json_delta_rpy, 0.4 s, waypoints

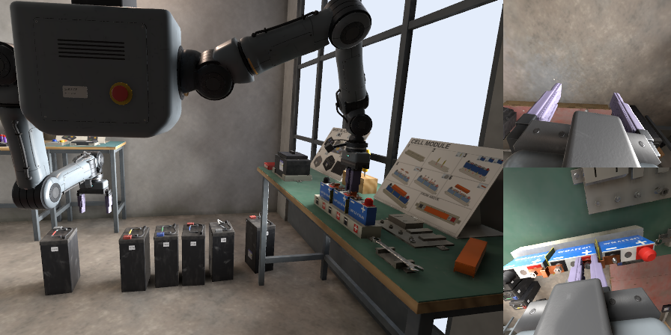R 172 -694 934, 0 0 -100, -99 -14 0, 16. L 454 259 751, 0 0 -100, 0 -100 0, 94. Base. Camera -770 -295 1175, 98 -7 -19, -6 -100 3

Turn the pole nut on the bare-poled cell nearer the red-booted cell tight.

{"right": {"position": {"x": 3.1, "y": 0.5, "z": 8.7}, "rotation": {"roll": 0.0, "pitch": 0.0, "yaw": 25.2}, "grip": 0.29}, "left": {"position": {"x": -0.1, "y": 0.1, "z": 0.1}}, "base": {"forward": -0.1, "left": 0.0, "turn_left": 0.0}}
